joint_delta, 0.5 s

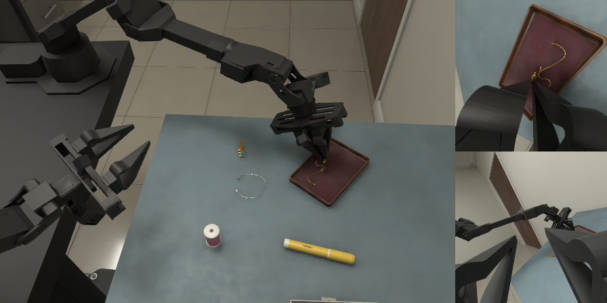R joints 67 27 105 28 -48 170, 365 57 215, 69 72 5, 72 -67 -18, 40. L joints 25 61 37 0 50 91, 690 175 37, 48 -22 -85, -78 35 -53, 4. Camera 556 -312 633, -9 63 -77, 100 6 -7

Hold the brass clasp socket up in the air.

L497521493502481497496
